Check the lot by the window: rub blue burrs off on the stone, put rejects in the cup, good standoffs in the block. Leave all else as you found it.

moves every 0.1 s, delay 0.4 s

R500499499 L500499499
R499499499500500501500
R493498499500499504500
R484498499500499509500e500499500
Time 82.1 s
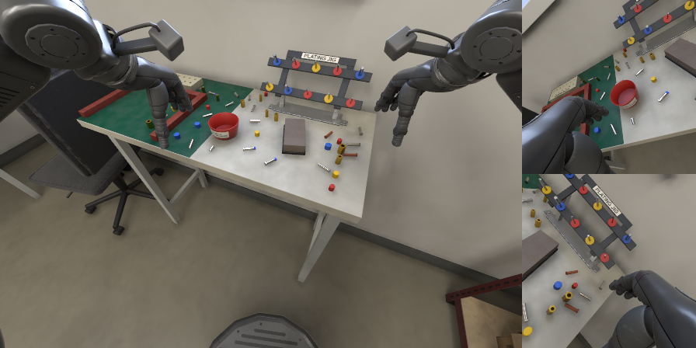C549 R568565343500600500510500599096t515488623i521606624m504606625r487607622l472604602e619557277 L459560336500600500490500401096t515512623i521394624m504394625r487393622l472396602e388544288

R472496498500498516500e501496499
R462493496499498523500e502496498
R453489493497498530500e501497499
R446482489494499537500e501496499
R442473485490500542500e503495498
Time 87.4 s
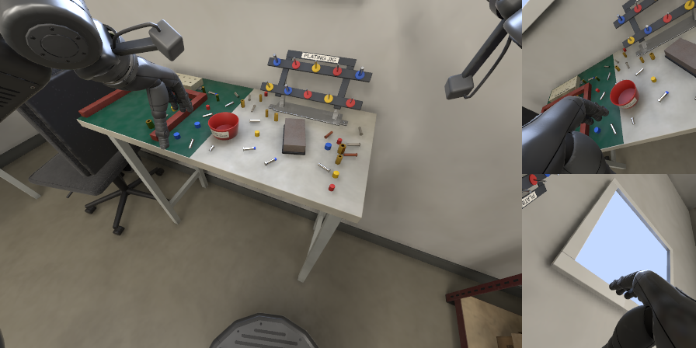C549 R573505357558491581419482556096t515488623i521606624m504606625r487607622l472604602e625544268 L459560336500600500490500401096t515512623i521394624m504394625r487393622l472396602e388544288

R490544493481515536500e497497504
R489536493484515533500e497496503
R488530492486516530500e498499503
R489525491487516526500e497500504
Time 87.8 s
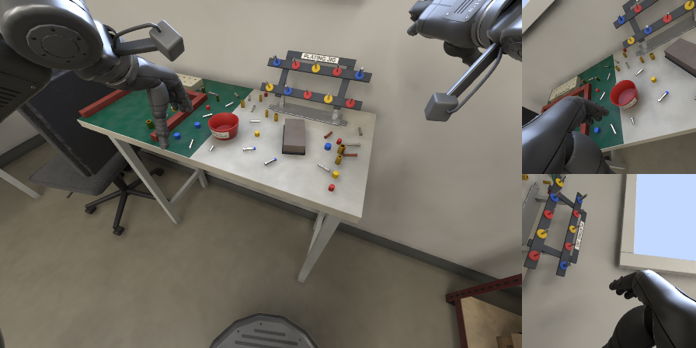C549 R579535352560555558445476580096t515488623i521606624m504606625r487607622l472604602e626543268 L459560336500600500490500401096t515512623i521394624m504394625r487393622l472396602e388544288

R490522492487515523500e498500503
R491518493489514520500e498498502
R493514493491513516500e498498502
R494510493492511513500e498501503
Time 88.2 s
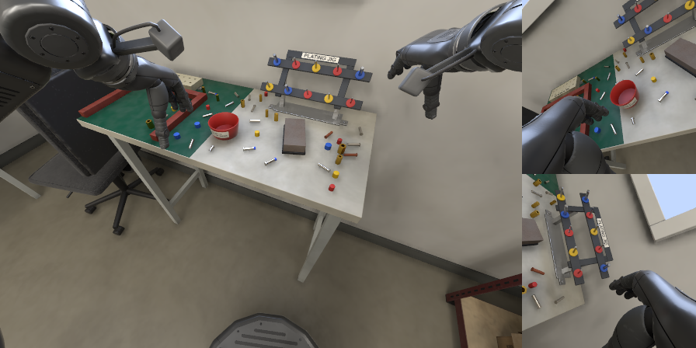C549 R574552348534590529475479595096t515488623i521606624m504606625r487607622l472604602e625542269 L459560336500600500490500401096t515512623i521394624m504394625r487393622l472396602e388544288

R495508495493509510500e499501502
R496505496495506507500e499499501
R498502497498504504500
R500501498499502502500
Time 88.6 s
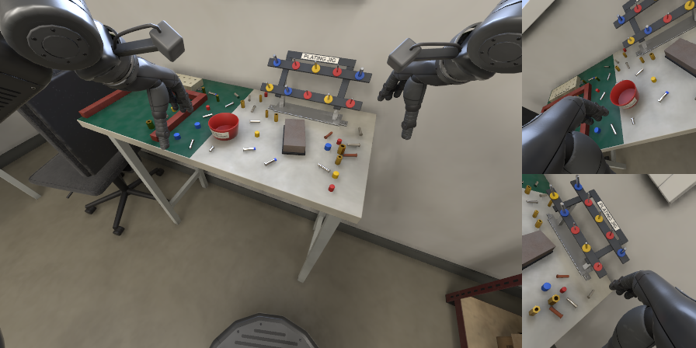C549 R570561344511599509499491600096t515488623i521606624m504606625r487607622l472604602e624542270 L459560336500600500490500401096t515512623i521394624m504394625r487393622l472396602e388544288

hold
hold
hold
hold
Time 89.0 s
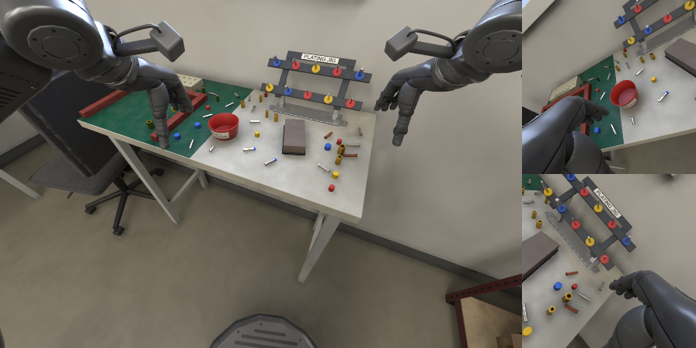C549 R568564342500600500510500600096t515488623i521606624m504606625r487607622l472604602e624542270 L459560336500600500490500401096t515512623i521394624m504394625r487393622l472396602e388544288

hold
Li499500500m500504500
Li498500500m500524497r500516501l500505502
Li496500500m501550480r500543492l502529507
Li495500500m502554456r502561465l506557491
Lm502533457r503546448l507557463
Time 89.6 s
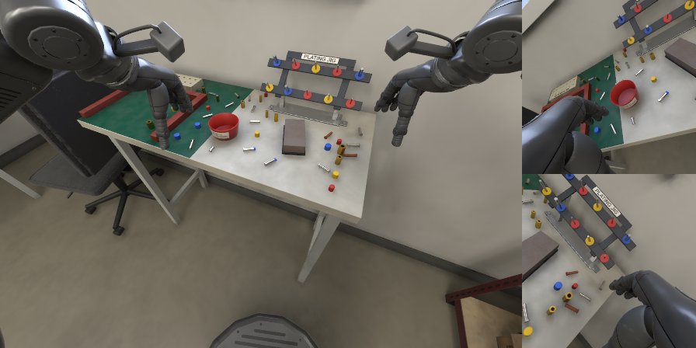C549 R568564343500600500510500599096t515488623i521606624m504606625r487607622l472604602e624542270 L459560336500600500490500401096t515512623i521394624m504394625r487393622l472396602e388544288

Lm501511475l504531455
Lm500502493l500507469
Lm500501495l500500490
Lr500500496l501500495
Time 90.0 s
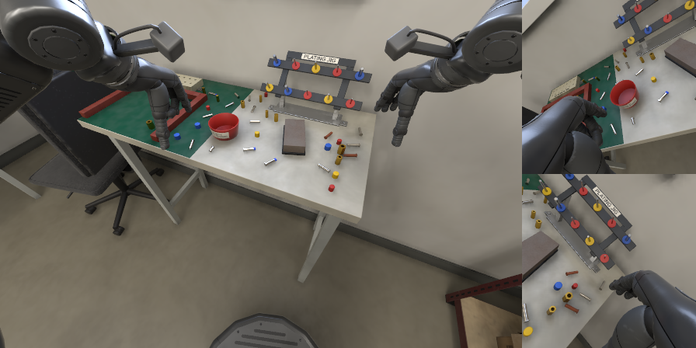C549 R568564343500600500510500599096t515488623i521606624m504606625r487607622l472604602e624542270 L459560336500600500490500401074t515512623i516395624m505452593r488451599l476444602e388544288

Ri499500500m500496500
Ri498500500m500476497r500484501l500495502 Ll501500498
Ri496500500m501450480r500456492l502471507 Ll500499500
Ri495500500m502446456r502439465l506443491
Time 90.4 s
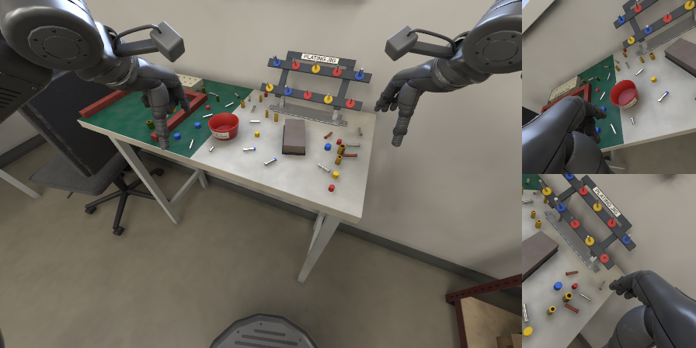C549 R568564343500600500510500599096t515488623i521606624m504606625r487607622l472604602e624542270 L459560336500600500490500401071t515512623i515396624m506456576r490460570l478462562e388544288

Rm502467457r503454448l507443463
Rm501489475l504469455
Rl501493468
Rm500499495l500500490
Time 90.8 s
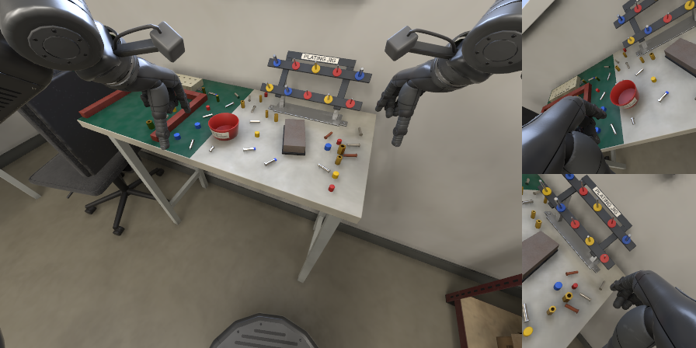C549 R568564343500600500510500599082t515488623i518605624m505565613r487573618l473584609e624542270 L459560336500600500490500401071t515512623i515396624m506457574r490460567l479461560e388544288

Rt500501501i500498501r500501496l501500496 Lt500498501i500502501
R500498499t500507501i500493501r500501496 Lt500493501i500507501
Rt500512502i500488501l500501498 Lt500488501i500512501
R500497499t500514501i500488497 Lt500486501i500512497
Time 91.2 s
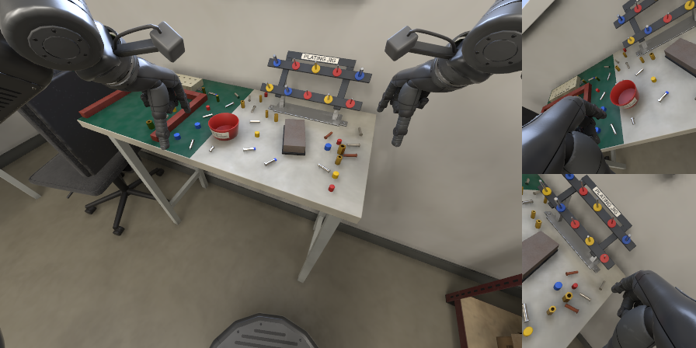C549 R568564343500600500510500599071t515488623i515604624m506544578r490539570l478539562e624542270 L459560336500600500490500401071t515512623i515396624m506457574r490460567l479461560e388544288

R500497499i500489491 Li500511492
R500496499i500489484 Li500511484
R500496499t500501497i501489486 Lt500499497i501511485
R500496499t500506492i501490491 Lt500495493i501510491
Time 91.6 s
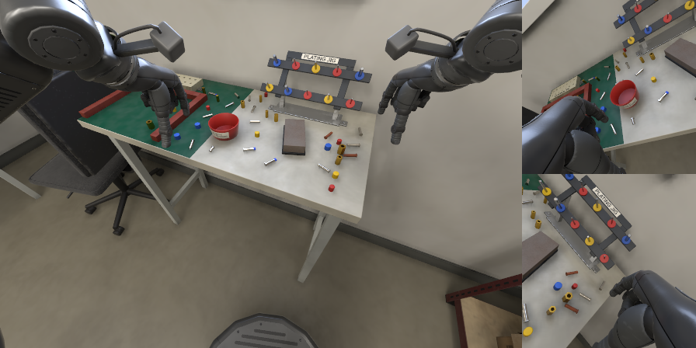C549 R568564343500600500510500599057t515496625i515593626m506544574r490540566l479539560e624542270 L459560336500600500490500401057t515504624i515407626m506457574r490460567l479461560e388544288

R500496499t500511484i501490497 Lt500490485i501510497
R500495499t500510484i501490499 Lt500490484i501511500
R499494499t501509489i501495500 Lt501491489i501505500
R499494498t501509496i500495500 Lt501491495i501505500
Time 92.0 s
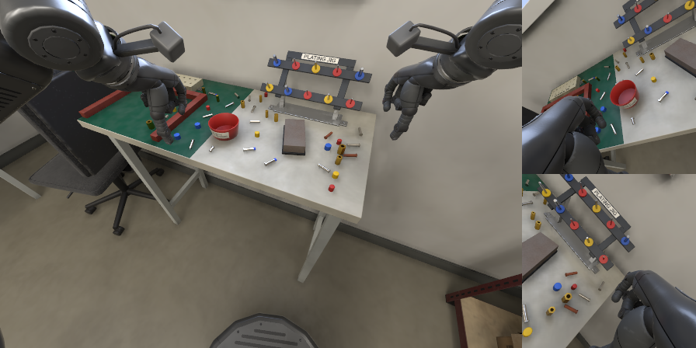C549 R568563343500600500510500599041t515505624i516577609m506544574r490540566l479539560e623542270 L459560336500600500490500401040t515495624i516423609m506457574r490460567l479461560e388544288

R500495499t501512499i500497500 Lt501490499
R500495499t501509500i500499500 Lt501491500i500501500
R500495499t500499499i500497499m500500499r500500499l500500499 Lt500500499i500503499m500500499r500500499l500500499
R500495499t500496500i500499500m500500501r499500500l501500500 Li500501500m500500501
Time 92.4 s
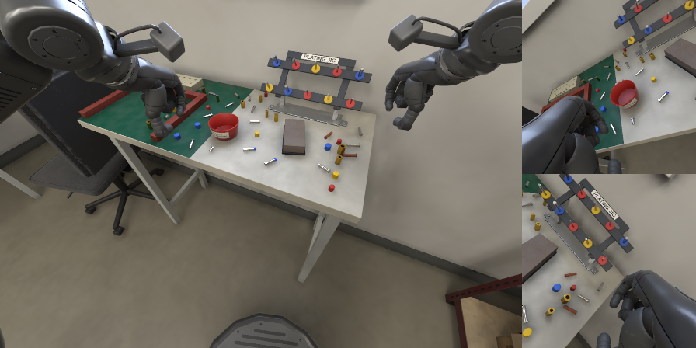C549 R568562343500600500510500599022t516518607i517567607m506543574r490540566l479539560e623541271 L459560336500600500490500401022t516482607i517433608m506457574r490460567l479461560e388544288

R500495499t500501500m500500501r499500500 Lt500498500m500500501
R500495499r500500501 Lt501497500i500499500
R500495499t501504500 Lt501496500l500500501
R500495499t500501500i500498500m500500499r501500500 Lt500500499i500501500
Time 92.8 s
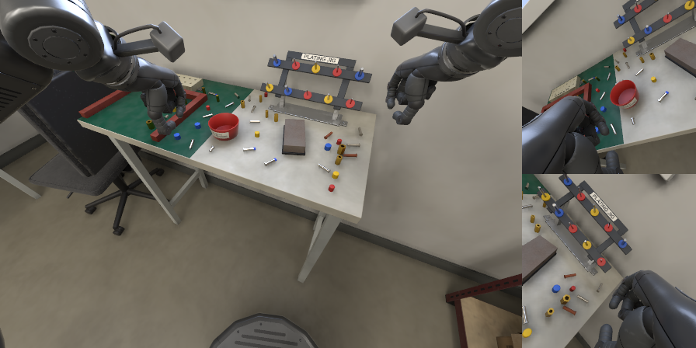C549 R568560342500600500510500599013t517525606i518564607m506543574r490540566l479539559e623540271 L459560336500600500490500401013t517475606i518436607m506457574r490460566l479460559e388544288

R500495499i500499500m500501500 Lt500498499i500504499m500500498r500499499l500500499
R500495499t500501500r500500499 Lt500499500i499500500m500500499r500499500l500501500
R500494499t500502500i500501500 Lt500498500i500501499l500500499
R500494499 Lt500499501i500498501m500500501r500500501l501500501
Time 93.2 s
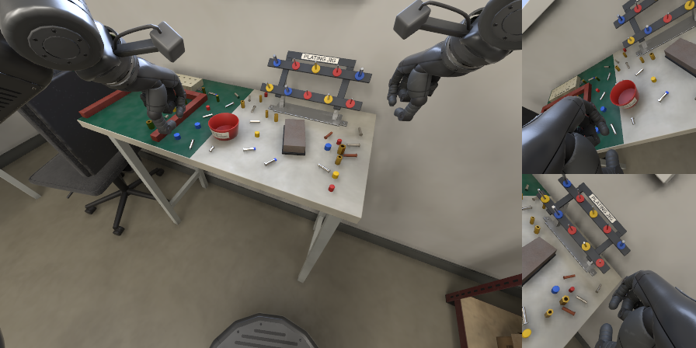C549 R568558343500600500510500599011t517528606i518564608m506543574r490540567l479539560e623540271 L459560336500600500490500401011t518472606i518436608m506457575r490460566l479461560e388544288

R500495499
R500496499
R500496499
R500496499
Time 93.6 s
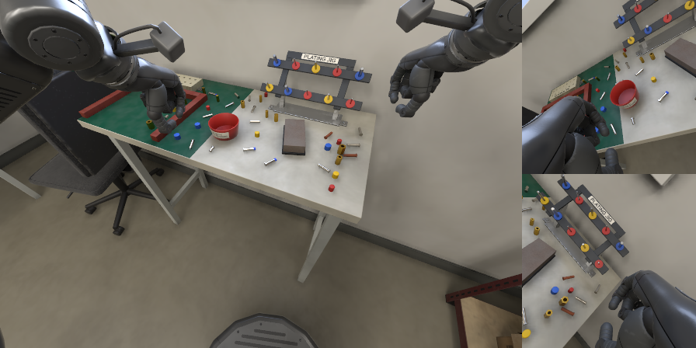C549 R568557343500600500510500599010t517529606i518564608m506544574r490540566l479539560e622539272 L459560336500600500490500401008t517470606i518437607m506457573r490459566l478461559e388544288

R500496498
hold
R500497499
hold
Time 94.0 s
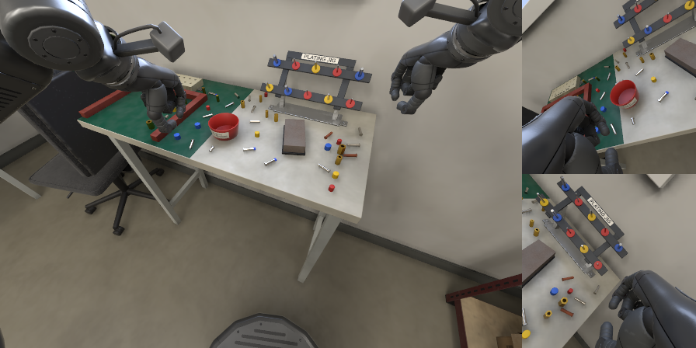C549 R568555343500600500510500599010t517530606i518564608m506544574r490540566l479539560e622538272 L459560336500600500490500401009t517470607i518436608m506457574r490459566l479461560e388544288

hold
hold
hold
hold
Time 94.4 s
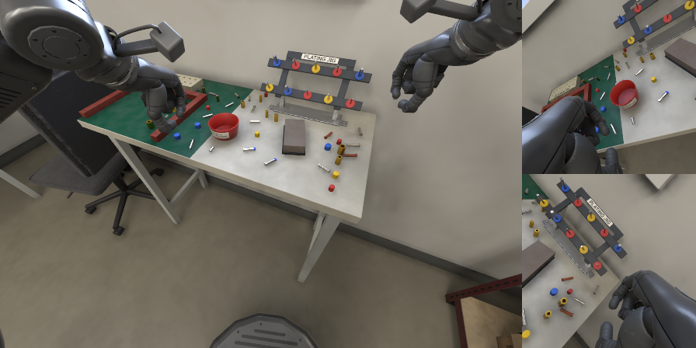C549 R568554343500600500510500599010t517530606i518564608m506544574r490540566l479539560e622538272 L459560336500600500490500401009t517470607i518436608m506457574r490459566l479461560e388544288

L500498498
hold
L500498498
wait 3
B501503498
B503509495
B505516490
R497499500 B508523486
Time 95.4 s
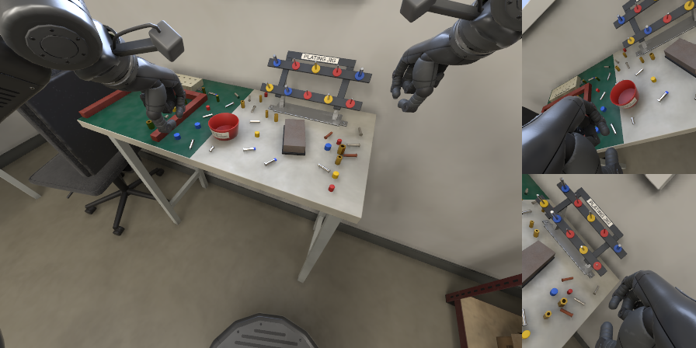C549 R568554343500600500510500599010t517530606i518564608m506544574r490540566l479539560e622538272 L459560336500600500490500401009t517470607i518436608m506457574r490459566l479461560e388544288

B510530482
B513537478
B515543475
B517548472
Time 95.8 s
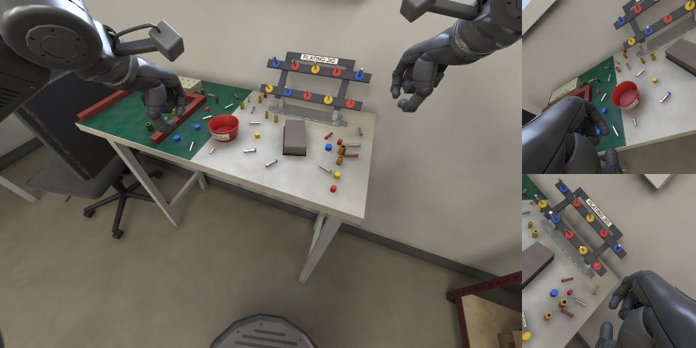C549 R567555343499600500510500599010t517530606i518564608m506544574r490540566l479539560e622538273 L459560336500600500490500401009t517470607i518436608m506457574r490459566l479461560e388544287

B518552469
B520556465
B522561463
B523564462
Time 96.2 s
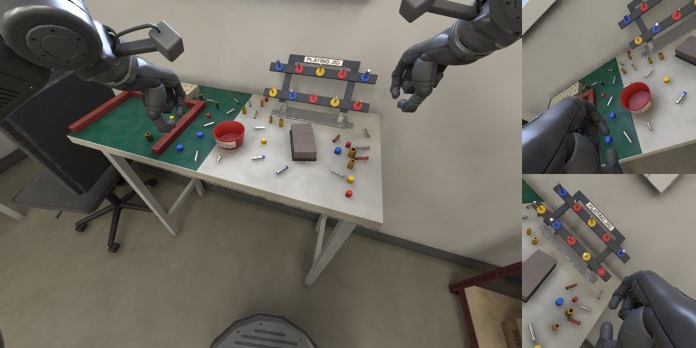C549 R567555343499600500510500599010t517530606i518564608m506544574r490540566l479539560e623538272 L459560336500600500490500401009t517470607i518436608m506457574r490459566l479461560e389544286

B523565461
B524566460
B524567459
B524566459
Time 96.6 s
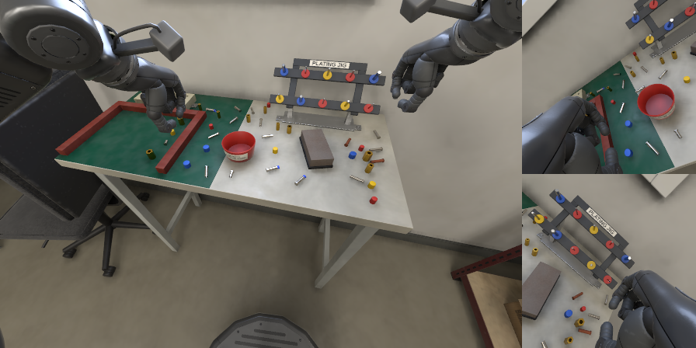C549 R568555343499600500510500599010t517530606i518564608m506544574r490540566l479539560e624538273 L459560336500600500490500401009t517470607i518436608m506457574r490459566l479461560e390544286

B523565460
B523564462
B522561464
B521557466
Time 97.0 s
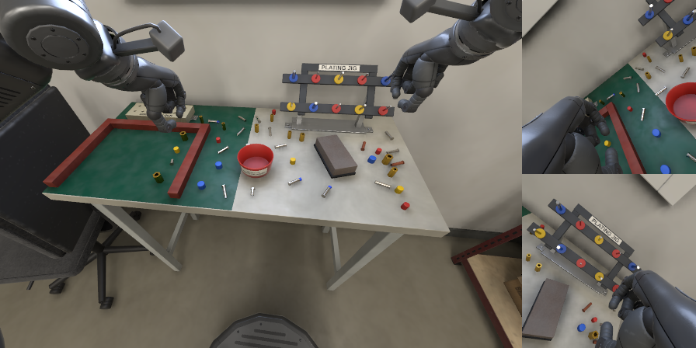C549 R568554343500600500510500599010t517530606i518564608m506544574r490540566l479539560e624538273 L459560336500600500490500401009t517470607i518436608m506457574r490459566l479461560e391544285

B519553468
B517549470
B515543474
B513537478
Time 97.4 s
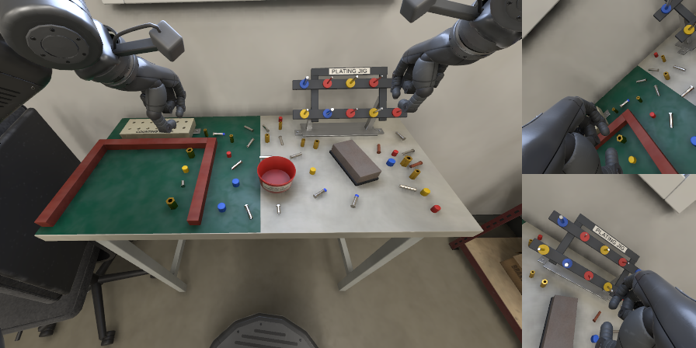C549 R568554343500600500510500599010t517530606i518564608m506544574r490540566l479539560e622538272 L459560336500600500490500401009t517470607i518436608m506457574r490459566l479461560e389544288

B510531481
B508524485
B506517490
B503510494
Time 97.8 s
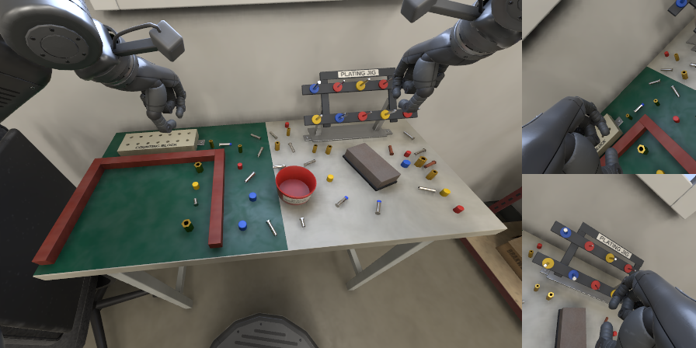C549 R568554342500600500510500599010t517530606i518564608m506544574r490540566l479539560e624538272 L459560336500600500490500401009t517470607i518436608m506457574r490459566l479461560e390544286

hold
hold
hold
hold
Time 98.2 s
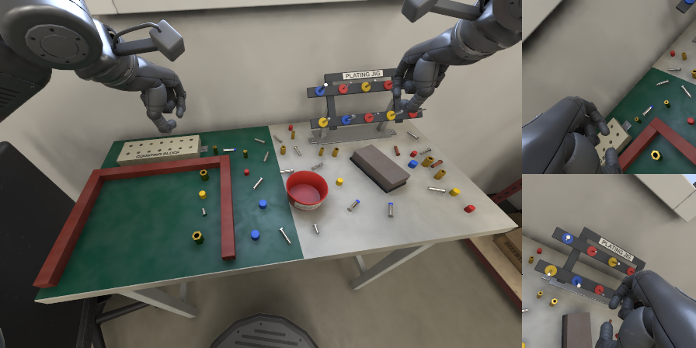C549 R568554342500600500510500599010t517530606i518564608m506544574r490540566l479539560e623538271 L459560336500600500490500401009t517470607i518436608m506457574r490459566l479461560e389544288

hold
hold
Le497489495
Le494480490
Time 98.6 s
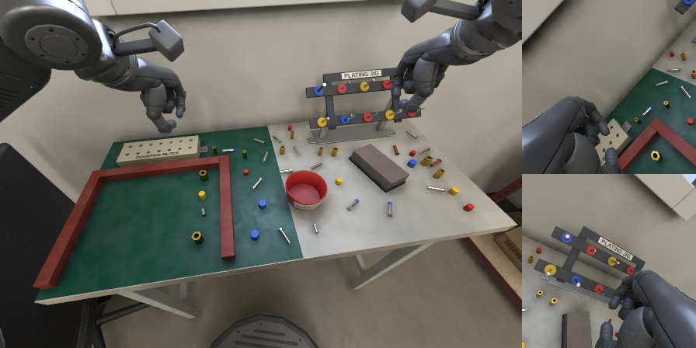C549 R568554342499600500510500599010t517530606i518564608m506544574r490540566l479539560e622538272 L459560336500600500490500401009t517470607i518436608m506457574r490459566l479461560e388544288

Le493477488
Le495477489
Re500500500 Le497478489
Le497479489
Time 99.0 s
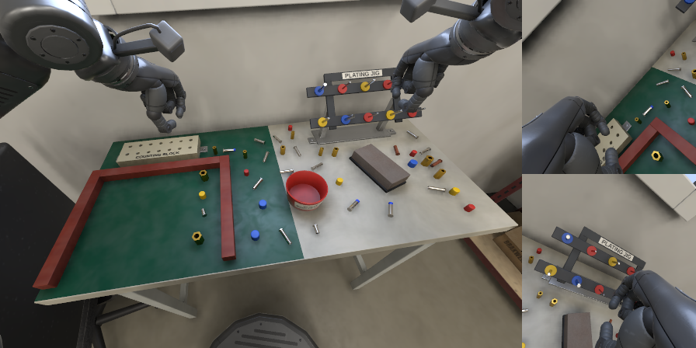C549 R568554342500600500510500599010t517530606i518564608m506544574r490540566l479539560e622538272 L459560336500600500490500401009t517470607i518436608m506457574r490459566l479461560e388543287

Le497479488
Le499479489
Le500477488
Le502477489
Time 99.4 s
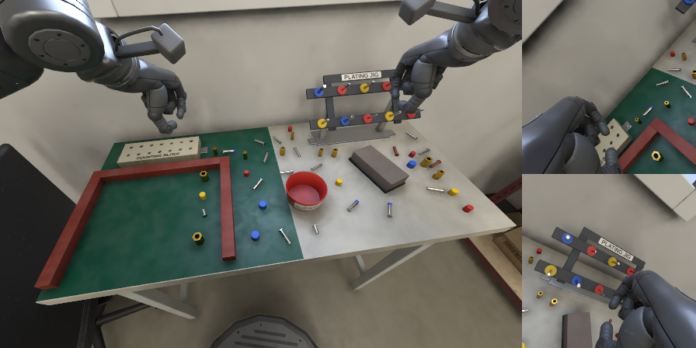C549 R568555343500600500510500599010t517530606i518564608m506544574r490540566l479539560e622538272 L459560336500600500490500401009t517470607i518436608m506457574r490459566l479461560e386534283

Le503476488
Le504478489
hold
hold
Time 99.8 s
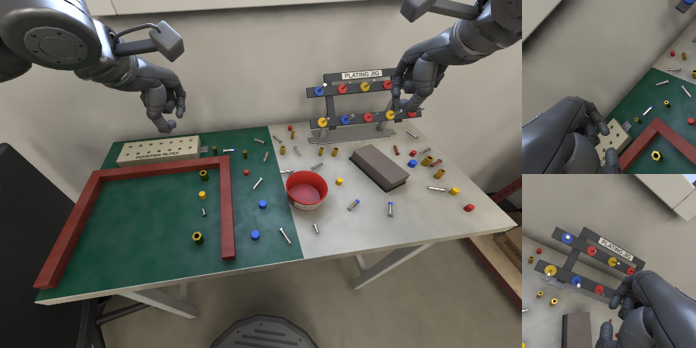C549 R568554343500600500510500599010t517530606i518564608m506544574r490540566l479539560e622538272 L459560336500600500490500401009t517470607i518436608m506457574r490459566l479461560e385525278

hold
R497506494500496500500t500499500i500501500 L507499502500500494500t500502500i499498500
R495515487500490500500 L516500506500500487500
R491529479500481500500m500499500 L530503513500500478500
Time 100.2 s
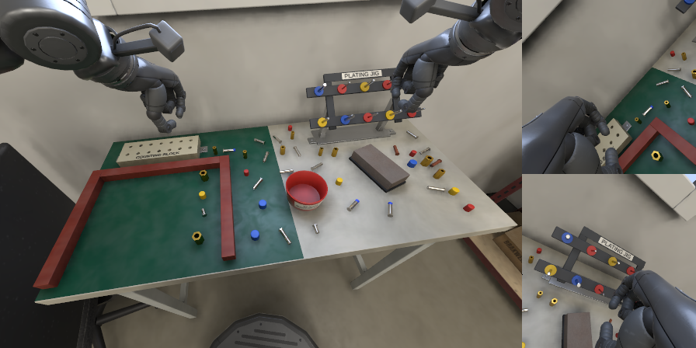C549 R568555343500600500510500599010t517530606i518564608m506544574r490540566l479539560e622538272 L459560336500600500490500401009t517470607i518436608m506457574r490459566l479461560e386517274

R487539472500474500500 L541504519500499469500e500515511
R484549465500469500500 L548506522500499464500e503518515
R482552462500467500500 L550508522500499463500e505520518
R482552462500467500500 L545511517500498469500
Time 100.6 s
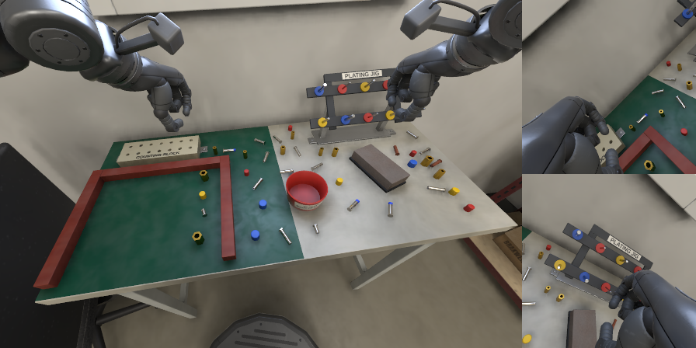C549 R566559339500600500501500600011t517529606i518565608m506544574r490540566l479539560e623540270 L464560338512599500490501401011t517472607i517434608m506457574r490459566l479461560e386518275

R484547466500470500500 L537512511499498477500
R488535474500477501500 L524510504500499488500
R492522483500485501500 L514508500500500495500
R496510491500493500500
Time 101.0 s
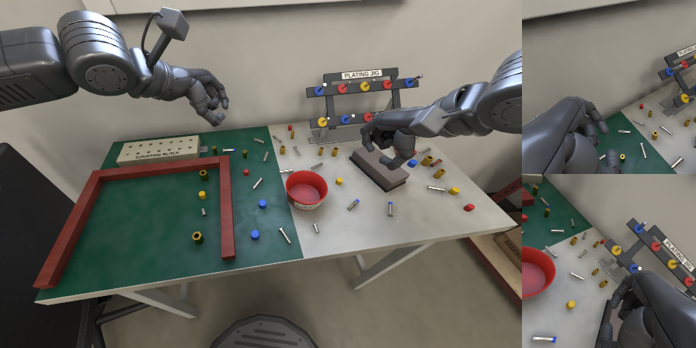C549 R560579326501600500458500591010t517529606i518565608m506543574r490540566l479539560e631550260 L484563348556583500493505400011t517472607i517434608m506457574r490459566l479461560e387525281

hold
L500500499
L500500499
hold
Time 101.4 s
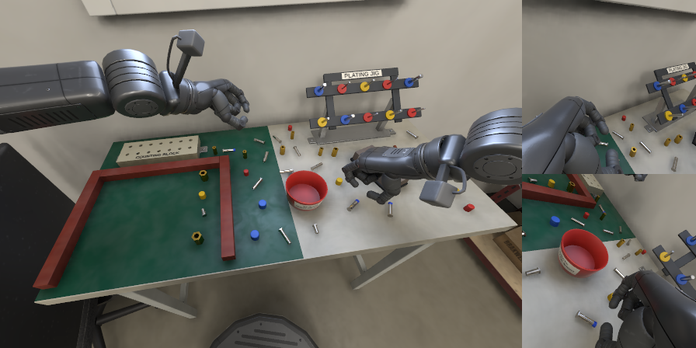C549 R555592317500600501434500575010t517529606i518565608m506543574r490540566l479539560e634557253 L494567350568573500495505400011t517472607i517434608m506457574r490459566l479461560e390529287

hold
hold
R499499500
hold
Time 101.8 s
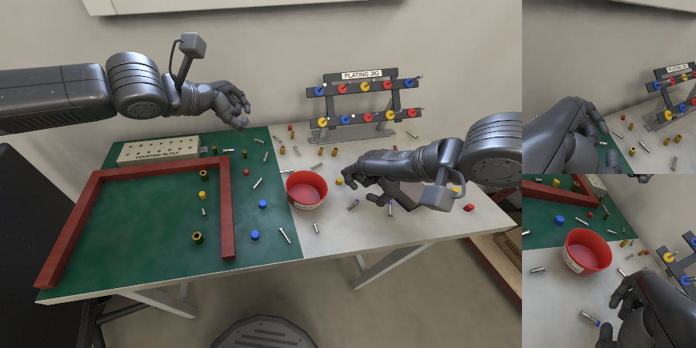C549 R555593316500600500434500575010t517529606i518565608m506543574r490540566l479539560e634557253 L494567350568573500495505400011t517472607i517434608m506457574r490459566l479461560e390530287

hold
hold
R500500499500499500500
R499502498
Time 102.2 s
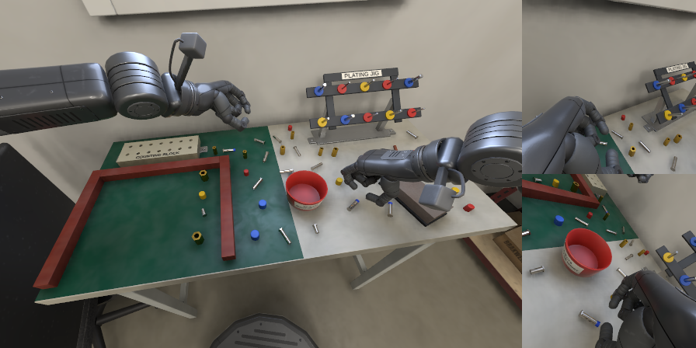C549 R555593317500600500434500575010t517529606i518565608m506543574r490540566l479539560e634557253 L494567350568573500495505400011t517472607i517434608m506457574r490459566l479461560e390530287

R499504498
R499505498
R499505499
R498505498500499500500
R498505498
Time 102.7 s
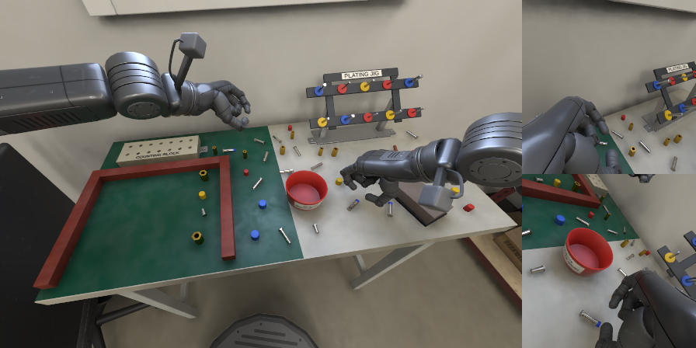C549 R555593316500600500433500574010t517529606i518565608m506543574r490540566l479539560e634557253 L494567350568573500495505400011t517472607i517434608m506457574r490459566l479461560e390530287

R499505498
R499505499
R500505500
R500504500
